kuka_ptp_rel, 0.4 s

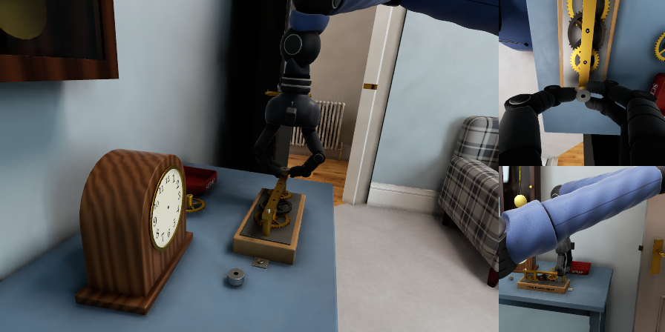R joints 117 42 -114 127 -74 11 162, 614 -194 80, 1 0 -100, 98 18 1, 13, tips 0 -20 159, 15 15 160, -15 16 160. Torso joints 540. Base. Camera 443 401 299, 38 -87 -32, -91 -42 7

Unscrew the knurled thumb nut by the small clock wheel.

PTP_REL {A1 0.07, A2 0.13, A3 0.00, A4 -0.02, A5 0.05, A6 0.15, A7 -9.46}
GRIP(0.0)
SET_thumb({thumb_x 0.0, thumb_y 5.6, thumb_z -1.8})
SET_index({index_x 0.0, index_y 0.3, index_z -1.5})
SET_middle({middle_x 0.0, middle_y -0.1, middle_z -1.7})
